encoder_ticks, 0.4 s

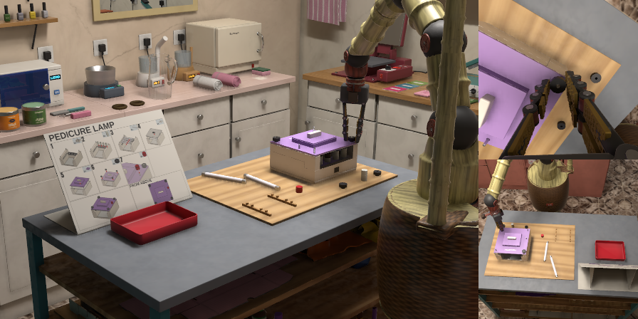R joints 35 21 28 81 1 48 -149, 545 -358 137, 1 0 -100, -92 -40 -1, 28. Torso joints 264. Base. Camera -692 1731 844, 61 -73 -31, -77 -64 0
2448,2290,2371,2971,2055,2600,349,28,264,0,0,2048

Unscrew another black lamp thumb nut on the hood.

2447,2290,2370,2970,2048,2601,356,35,264,0,0,2048
